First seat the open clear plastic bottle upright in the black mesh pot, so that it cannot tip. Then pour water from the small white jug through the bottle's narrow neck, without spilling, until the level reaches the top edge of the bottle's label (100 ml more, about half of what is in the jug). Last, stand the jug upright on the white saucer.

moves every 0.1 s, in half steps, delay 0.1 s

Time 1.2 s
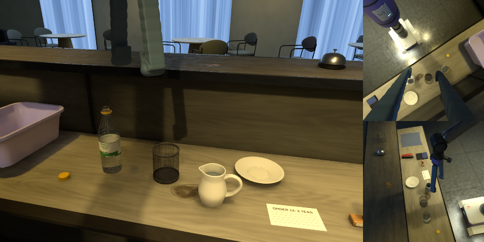C523 R473528392501600498448502586115e458370300

R435552580505552503500
R436552583505552503484
R436554583503552502500
R435552580504552500488
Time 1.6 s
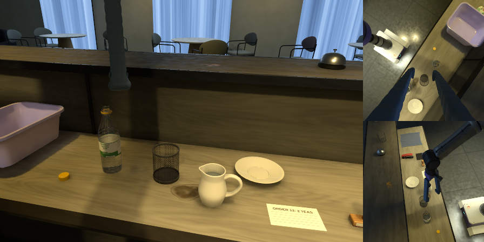C523 R459540410501600498484502599085e453382317

R440548576506548501500
R447544569506542501496
R460532549503532502500
R473518531503522502500
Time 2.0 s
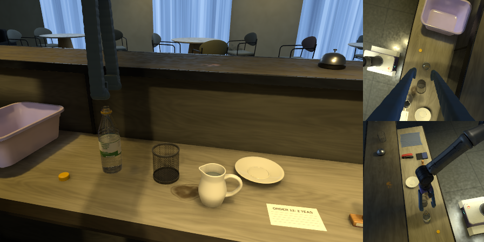C523 R448550424501600498516502599070e447395329

R486506517506512501500
hold
R500496500
hold
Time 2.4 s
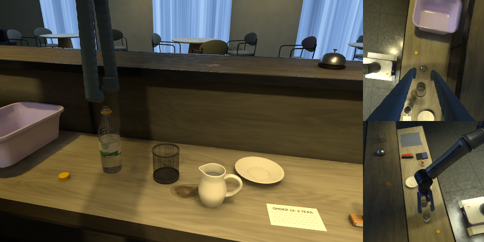C523 R446551427501600500521500598070e446396330

hold
hold
R499494497500500500500
R499492495
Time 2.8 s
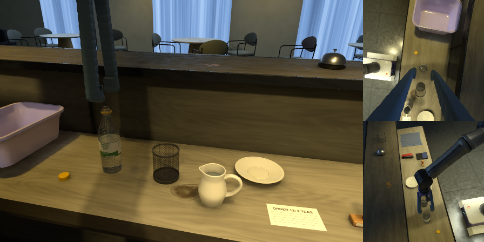C523 R446551427500600500521500598070e446396330

hold
hold
hold
R500500500
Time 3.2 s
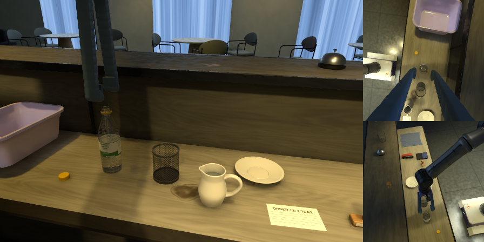C523 R446551426500600500521500598070e446395330

R501504498500500500493
R501514498
R500522500500500500490
R500530500
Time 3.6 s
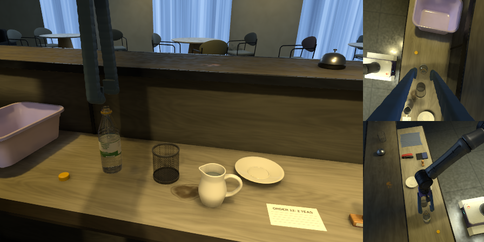C523 R446554427500600500521500598056e446397331

R501532498500500500494
R501534498
R501536498500500500495
R501532498
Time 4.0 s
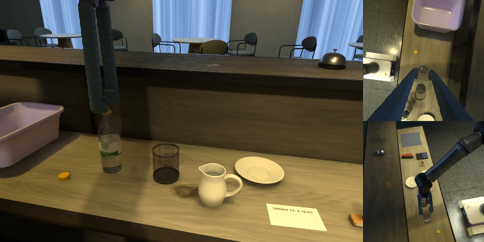C523 R446562427500600499521501598046e446401334

R500524500
R500516500
R500510500
hold
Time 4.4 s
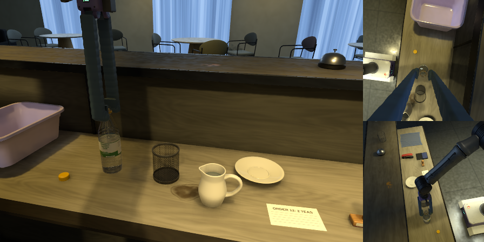C523 R446567427500600499521501598045e446403336

hold
R499496497502500501476
R499496497
hold
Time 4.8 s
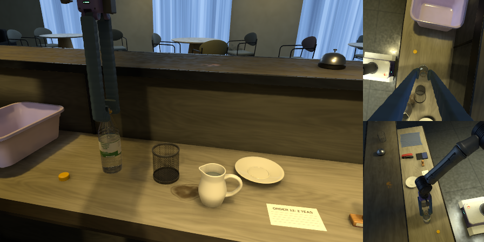C523 R446567427500600500521500598026e447403336

hold
hold
R501496498500500500493
R499496497500500500504
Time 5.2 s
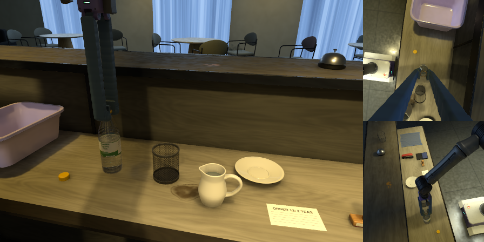C523 R446567427500600500521500598026e447403336

hold
hold
hold
hold
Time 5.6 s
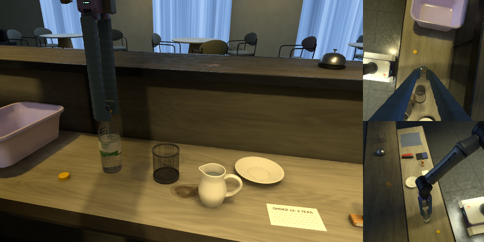C523 R446567427500600500521500598026e446403336

R501490498
R501484498
R505474499
R509464496
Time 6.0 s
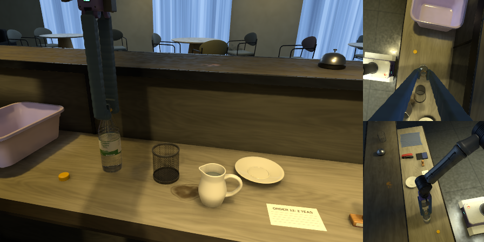C523 R447565427500600500521500598026e447402335

R518448492
R528438491
R540428491
R548428488
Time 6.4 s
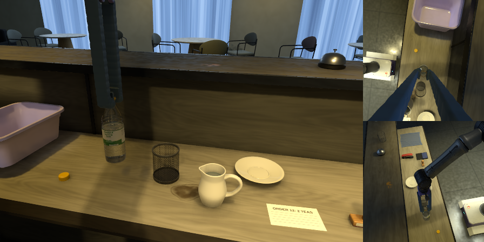C523 R453554426500600500521500598026e450396330

R555430485
R558438483
R564448481
R567460483
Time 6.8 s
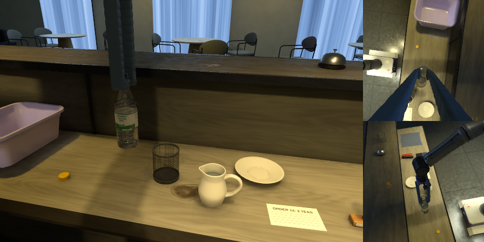C523 R465541423499600500521500598026e457390324

R570474483
R573482482
R568492482
R563494483
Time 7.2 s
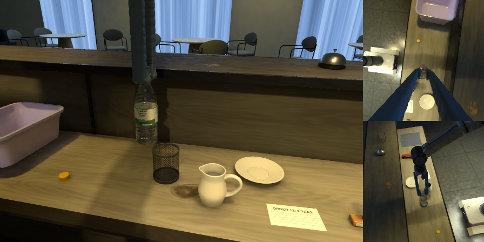C523 R480538419499600500521500598026e464388321

R552496486
R539496488
R526496492
R515496495
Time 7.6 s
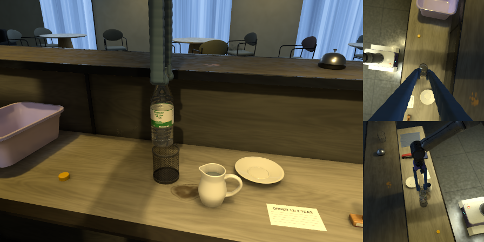C523 R489538417499600500521500598026e469388320

R506494497
hold
hold
hold
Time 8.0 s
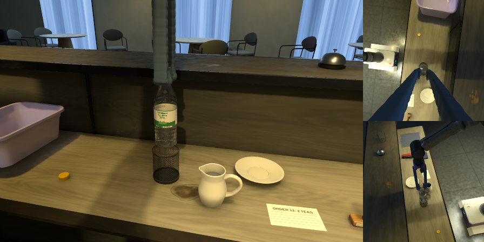C523 R490538417500600500521500598026e469388320

hold
hold
R499498497
R498502499
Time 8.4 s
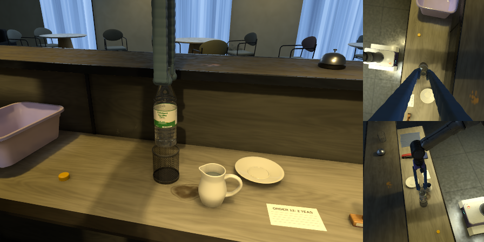C523 R490538417500600500521500598026e469388320

R498508499
R497514498
R497522498
R498530499
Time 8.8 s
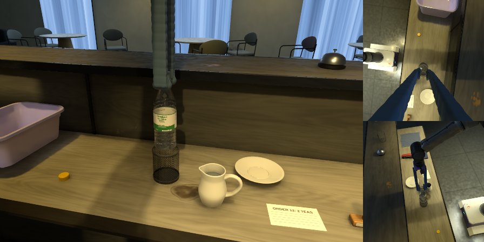C523 R490542417500600500521500598026e469389322

R500540500
R499550497
R499556497
R499558497
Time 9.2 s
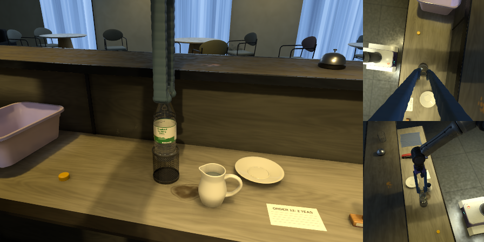C523 R490554417500600500521500598026e470394326

R501552498
R499544497
R500530496
R499518497
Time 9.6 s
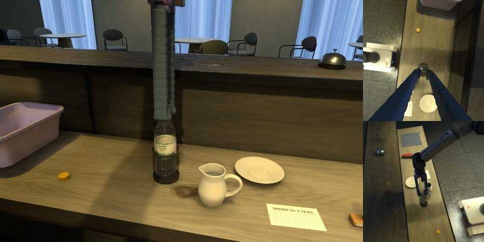C523 R490564417500600500521500598026e470398329

R499508497
R498504499500500500524
hold
hold
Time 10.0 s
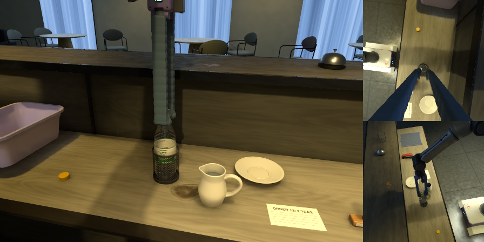C523 R490566417500600500521500598042e471399330

R501498498
hold
hold
hold
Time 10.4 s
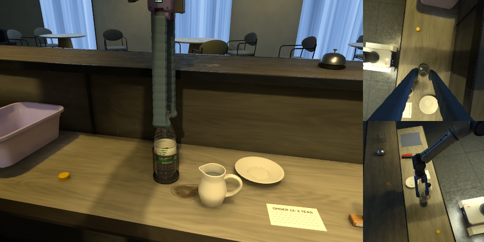C523 R490567417500600500521500598050e471399330

R506492497500500500504
R515488495500500500515
R528486488501500503500
R540488482501500505512
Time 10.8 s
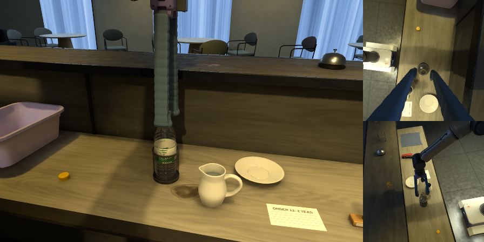C523 R493565416499600500521500598065e473398329

R555496472504500514500
R562508464504500521507
R569520457506500529500
R569530452507500532507
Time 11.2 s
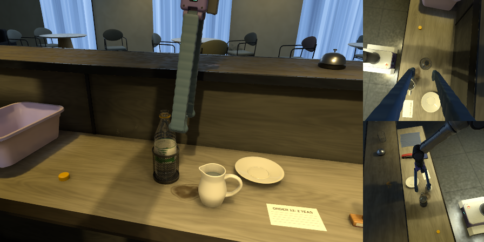C523 R506567410485599503521500598083e488399325

R571534449508500535500
R570532450508500535508
R570534450507500536500
R570534450508500535507
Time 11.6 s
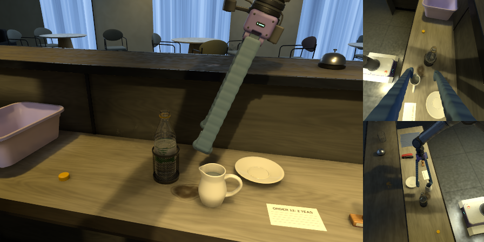C523 R521575399460591508521500598098e515411320

R568534449508500535500
R567530448508500535505
R561530454507500532500
R552526461506500526500
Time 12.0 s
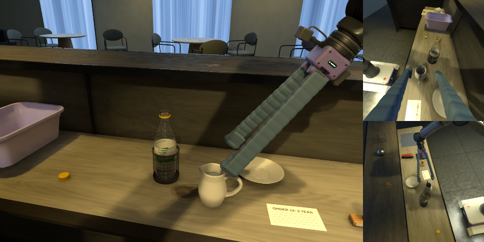C523 R535582389438577513521500598110e540433315

R537516473505502519500
R522508482503502511500
R508502491
R502500497500500500503
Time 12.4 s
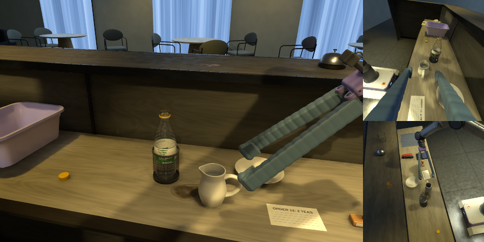C523 R541585385431571515521500598110e548445312

R499498497501500498503
hold
hold
R498498499
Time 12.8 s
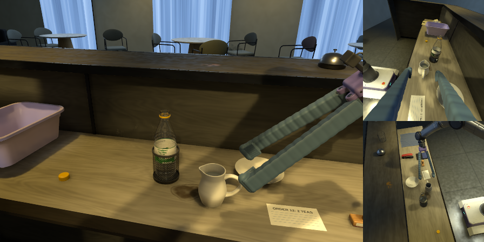C523 R541585385431571515522500598113e549445311

hold
hold
hold
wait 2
R500498500
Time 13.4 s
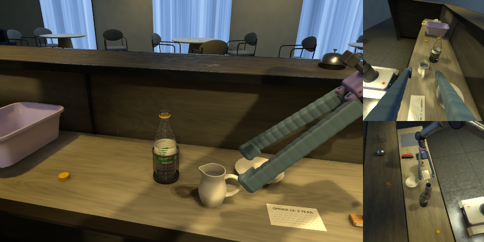C523 R541585385431571515521500598113e549445312

hold
hold
hold
R494502499
R487510502500500500496
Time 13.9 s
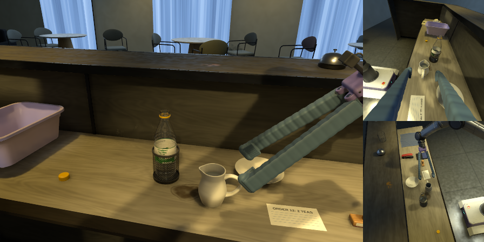C523 R541585385431571515521500598113e549445312

R476520505
R466530506500500500495
R458540508
R453546510500500500497
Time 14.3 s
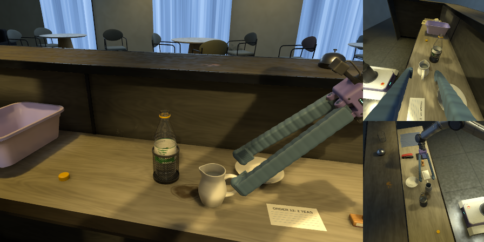C523 R535591387431571515521500598105e547447315

R453546510
R456542509500500500497
R464534507
R467530504
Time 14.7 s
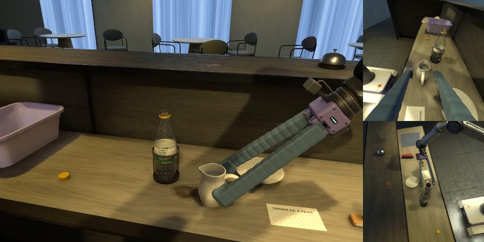C523 R526601389431571515521500598099e544451319

R475522504
R482516503
R487508502
R490504501500500500497
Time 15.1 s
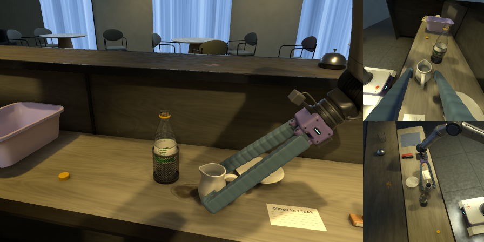C523 R521607390431571515521500598099e542452321

hold
hold
R501496498501500498468
hold
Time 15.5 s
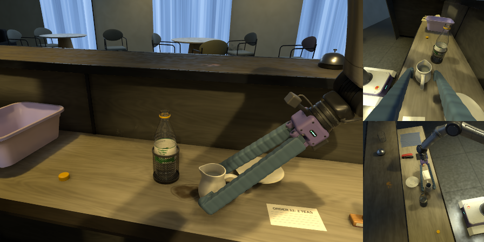C523 R520608390431571515521500598091e542452322

hold
hold
hold
hold
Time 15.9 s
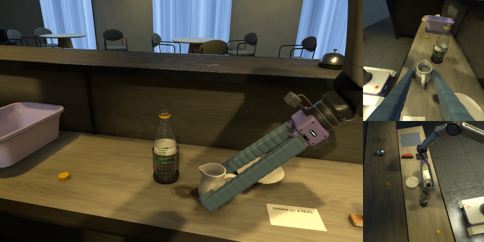C523 R520607390431571515521500598073e542452322

R500492500
R500486500
R498474503
R496462507
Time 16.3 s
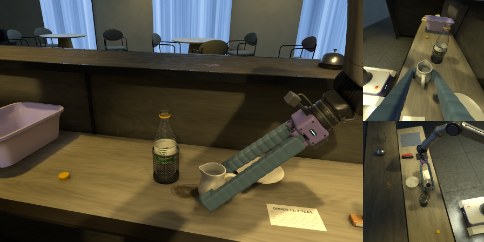C523 R520606391431571515521500598073e542451322

R493446517499500497500
R490438526499500495500
R487428539498500492500
R482426547497500489500
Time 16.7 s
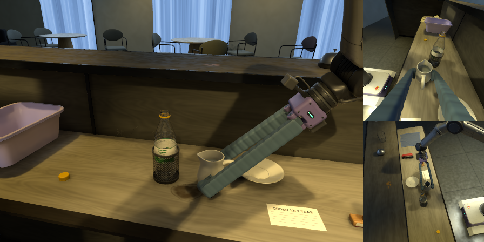C523 R518596395433573515521500598073e536440323

R482426552497500489500
R481426554498500487500
R480432546498500487500
R481438537499500486500
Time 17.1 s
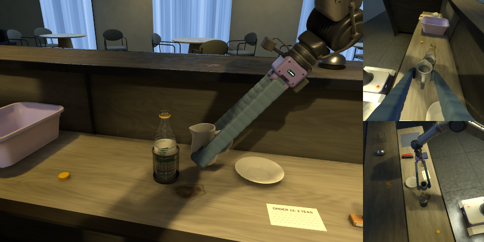C523 R514581407441580512521500598073e524429326

R481450528498500483500
R484456521498500480500
R482466511496500479500
R486472504496500479500
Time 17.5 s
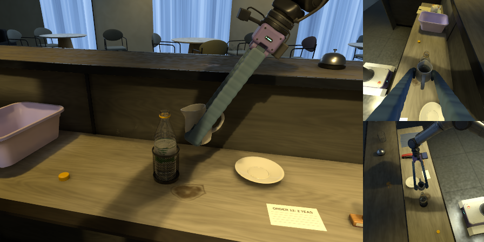C523 R510572413452587511521500598073e512416326

R488478500496500484500
R490480501496500486500
R493486500498500492500
R494488499499500495500
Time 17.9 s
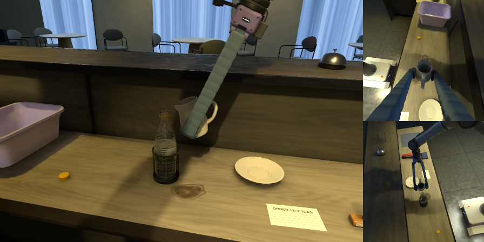C523 R508569413463593508521500598073e503409326

R498492499499500497500
hold
hold
hold
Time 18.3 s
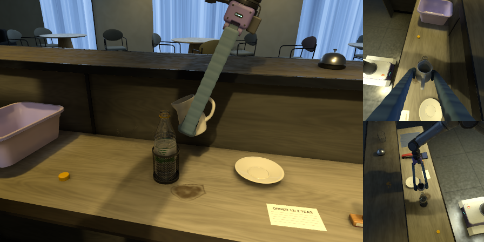C523 R507569414465593508521500598073e502409326

R499492497
hold
hold
hold
